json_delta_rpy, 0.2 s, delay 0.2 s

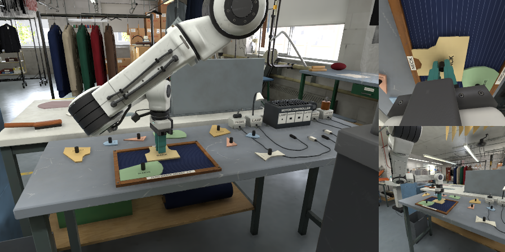R 695 72 892, 1 1 -100, -99 -11 -1, 14. Base. Camera -170 281 1295, 88 -33 -33, -35 -94 1

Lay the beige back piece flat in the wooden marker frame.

{"arm": {"position": {"x": -0.7, "y": -0.4, "z": 0.2}, "rotation": {"roll": -0.2, "pitch": 0.2, "yaw": 0.0}, "grip": 0.28}}
